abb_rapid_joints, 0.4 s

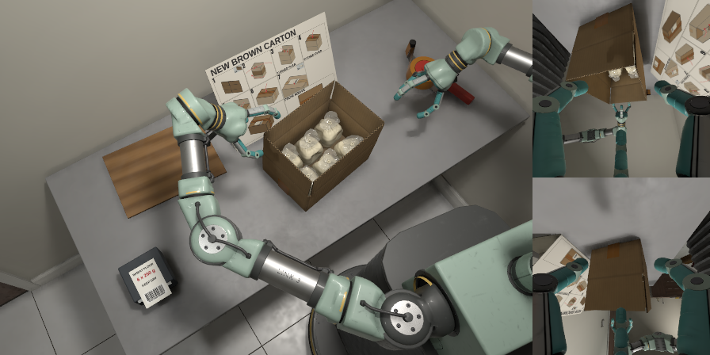R joints 82 47 -91 74 -74 77 24, 574 -204 188, 1 67 -74, -86 38 34, 103, tips 0 -60 147, 52 30 147, -52 29 146. L joints 90 48 -79 63 -88 107 12, 580 274 321, -1 -67 -74, 87 36 -33, 103, tips 0 60 147, 51 -30 146, -51 -30 147. Torso joints 420. Base. Camera 73 466 1252, 37 -15 -92, -39 -92 0
T_ROB_R: MoveAbsJ [81.9,46.7,-90.9,73.6,-74.4,77.1,24.1], vmax, fine, tool0;
T_ROB_R: g_MoveTo 103.1;
T_ROB_R: Set_thumb [0.0,-59.5,146.7];
T_ROB_R: Set_index [51.7,29.5,146.5];
T_ROB_R: Set_middle [-51.8,29.5,146.3];
T_ROB_L: MoveAbsJ [90.5,48.4,-79.2,63.3,-88.5,107.3,12.5], vmax, fine, tool0;
T_ROB_L: g_MoveTo 103.0;
T_ROB_L: Set_thumb [0.0,59.8,146.7];
T_ROB_L: Set_index [51.4,-29.9,146.4];
T_ROB_L: Set_middle [-51.2,-29.8,146.6];
Set_torso [420.2];
Set_base [0.0,0.0,0.0];

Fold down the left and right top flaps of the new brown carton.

T_ROB_R: MoveAbsJ [82.1,46.4,-91.0,73.6,-74.5,77.0,24.4], vmax, fine, tool0;
T_ROB_R: g_MoveTo 103.7;
T_ROB_R: Set_thumb [0.0,-59.6,146.7];
T_ROB_R: Set_index [52.0,29.6,146.5];
T_ROB_R: Set_middle [-52.2,29.6,146.2];
T_ROB_L: MoveAbsJ [90.4,48.5,-79.3,62.7,-88.4,107.6,11.8], vmax, fine, tool0;
T_ROB_L: g_MoveTo 103.4;
T_ROB_L: Set_thumb [0.0,59.9,146.7];
T_ROB_L: Set_index [51.6,-29.8,146.1];
T_ROB_L: Set_middle [-51.4,-30.1,146.6];
Set_base [14.1,-90.5,12.4];
